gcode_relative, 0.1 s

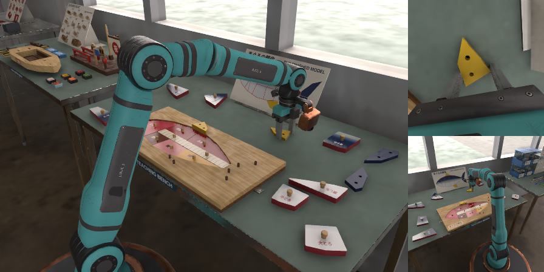R 747 -317 14, 0 0 -100, 94 -33 0, 59. Base. Camera -371 -709 663, 72 49 -49, 55 -83 -3

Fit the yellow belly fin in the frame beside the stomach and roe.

G91 G1 X0.0 Y0.0 Z8.7 A0.0 B0.0 C0.0 S48.7
